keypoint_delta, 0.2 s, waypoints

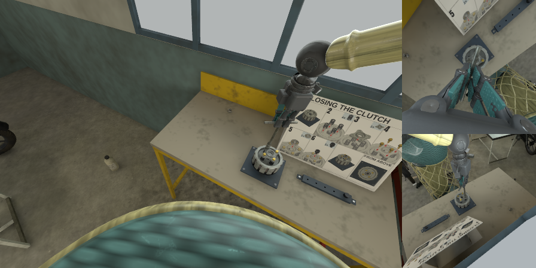R 289 448 426, -1 100 1, 1 1 -100, 8. Base. Camera 728, 0 77 63, 100 0 0

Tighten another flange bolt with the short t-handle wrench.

R500502500510500490492500509 B500500500
